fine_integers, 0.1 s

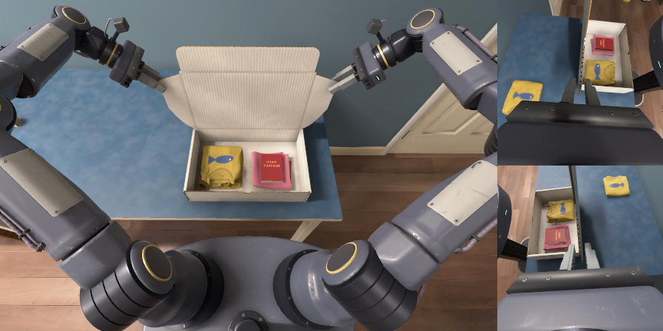R 563 -239 275, 1 71 -70, 100 -1 0, 19. L 567 244 275, 0 -71 -71, -100 1 0, 18. Base. Head 0 60. Camera 40 0 737, 49 0 -87, 0 -100 0
56287,-23899,27463,-17667,-17435,-7396,1854,56718,24401,27514,17557,-17672,7289,1773,0,0,0,-6,10513

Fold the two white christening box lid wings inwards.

56304,-23306,26973,-17657,-17469,-7355,1854,56742,23808,26950,17564,-17676,7294,1773,-4,-13,0,-12,10511
